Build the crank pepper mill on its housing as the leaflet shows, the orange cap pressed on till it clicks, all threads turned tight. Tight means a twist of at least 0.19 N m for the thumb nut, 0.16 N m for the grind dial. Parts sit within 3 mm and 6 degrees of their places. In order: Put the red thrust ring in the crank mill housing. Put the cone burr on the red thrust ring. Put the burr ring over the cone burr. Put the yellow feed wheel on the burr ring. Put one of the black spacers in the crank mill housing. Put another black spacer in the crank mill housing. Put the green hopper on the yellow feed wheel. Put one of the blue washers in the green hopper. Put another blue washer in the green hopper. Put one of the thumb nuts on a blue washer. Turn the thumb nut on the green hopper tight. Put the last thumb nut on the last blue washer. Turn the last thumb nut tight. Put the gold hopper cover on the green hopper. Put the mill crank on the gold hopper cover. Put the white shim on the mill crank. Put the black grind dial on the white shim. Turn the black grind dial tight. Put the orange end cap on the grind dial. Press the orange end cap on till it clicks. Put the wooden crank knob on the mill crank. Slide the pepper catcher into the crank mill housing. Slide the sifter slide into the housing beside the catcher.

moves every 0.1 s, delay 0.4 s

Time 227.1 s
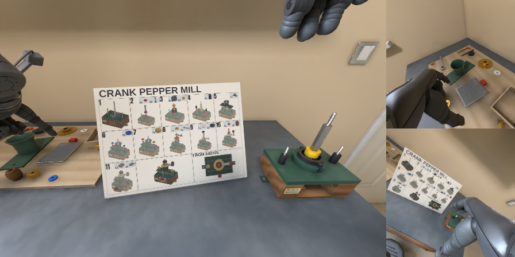C531 R523499271500600497500503600096t515488623i521606624m504606625r487607622l472604602e590492245 L385558335500594535600501497058t515503624i515403626m506457574r490459566l479461559e376536250 E500517

L455508522503489500500
L457509521503490500500
L461509520503491501500
L472511514502493501500
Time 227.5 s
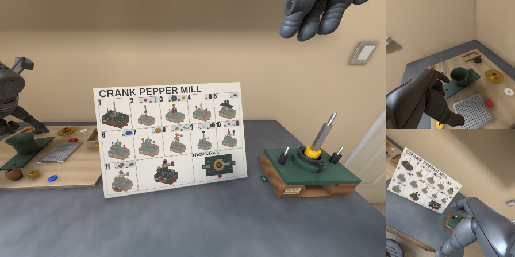C531 R523499271500600497500503600096t515488623i521606624m504606625r487607622l472604602e590492245 L370562342497593537600500509058t515503624i515403626m506457574r490459566l479461559e377538252 E500517

L484512508502496501500
L493508503
hold
hold
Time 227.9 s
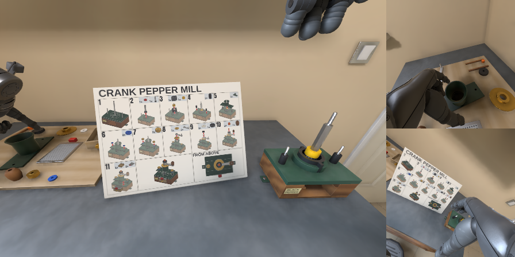C531 R523499271500600497500503600096t515488623i521606624m504606625r487607622l472604602e590492245 L351567351492592539597499523058t515503624i515403626m506457574r490459566l479461559e382539261 E500517

hold
hold
hold
L496505497500499500500
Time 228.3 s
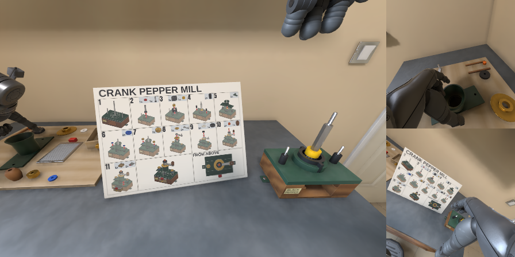C531 R523499270500600497500503600096t515488623i521606624m504606625r487607622l472604602e590492245 L349569352491591540597500524058t515503624i515403626m506457574r490459566l479461559e382540261 E500517

L492511495
L492516495
L497517497
L501515499
L502510499e499500500
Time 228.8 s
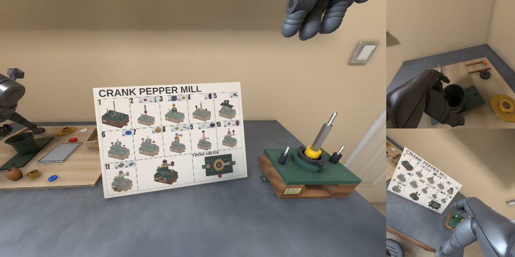C531 R523499271500600497500503600096t515488623i521606624m504606625r487607622l472604602e590492245 L348572352490591539597500525058t515503624i515403626m506457574r490459566l479461559e381541261 E500517

L501504499e500500499
Le500500499
hold
hold
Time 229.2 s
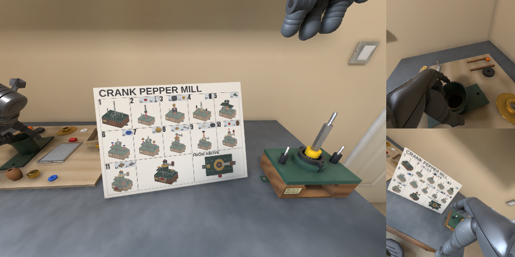C531 R523499271500600497500503600096t515488623i521606624m504606625r487607622l472604602e590492245 L347578351490591539597500525058t515503624i515403626m506457574r490459566l479461559e380544260 E500517

hold
hold
hold
L501498499
